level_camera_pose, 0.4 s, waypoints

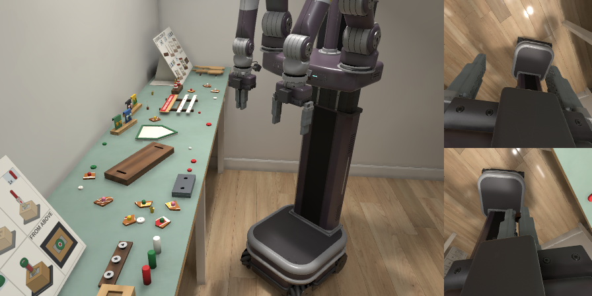R 81 514 1359, 0 100 0, -84 0 54, 10. L 205 439 1005, 0 100 0, -67 0 74, 94. Base. Camera 678, 0 46 89, 100 -1 0
R520629590500600500416500554010 L551610501500600500433500574094 B500500500

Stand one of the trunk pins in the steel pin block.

R520628590500600500416500554008 L552609502500600500433500574094 B550520500
